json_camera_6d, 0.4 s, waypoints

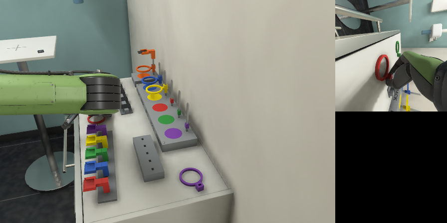R -235 4 1075, 66 37 65, -46 -48 74, 5, tips 15 31 124, 16 60 125, 6 44 71, -10 40 62. Base. Camera 602, 0 -84 -54
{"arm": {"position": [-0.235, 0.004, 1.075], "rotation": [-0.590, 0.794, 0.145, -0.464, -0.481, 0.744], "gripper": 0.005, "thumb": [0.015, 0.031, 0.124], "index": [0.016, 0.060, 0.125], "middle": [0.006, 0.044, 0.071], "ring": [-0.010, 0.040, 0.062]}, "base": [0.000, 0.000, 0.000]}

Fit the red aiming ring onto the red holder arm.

{"arm": {"position": [-0.235, -0.006, 1.069], "rotation": [-0.591, 0.794, 0.145, -0.465, -0.482, 0.743], "gripper": 0.000, "thumb": [0.016, 0.043, 0.121], "index": [0.017, 0.050, 0.122], "middle": [0.006, 0.044, 0.067], "ring": [-0.010, 0.041, 0.058]}, "base": [0.000, 0.000, 0.000]}
